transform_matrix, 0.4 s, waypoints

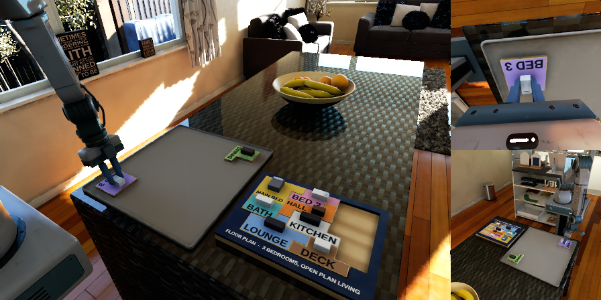R 412 155 33, 0 -20 -98, 100 0 0, 21. Base. Camera 68 -491 532, 69 47 -55, 54 -84 -6
matrix: 0.003 1.000 0.003 0.412 0.980 -0.002 -0.198 0.155 -0.198 0.004 -0.980 0.033; gripper: 0.021
base: 0.000 0.000 0.000

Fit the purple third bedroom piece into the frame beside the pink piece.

matrix: 0.003 1.000 0.003 0.415 0.980 -0.002 -0.198 0.142 -0.198 0.003 -0.980 0.071; gripper: 0.000
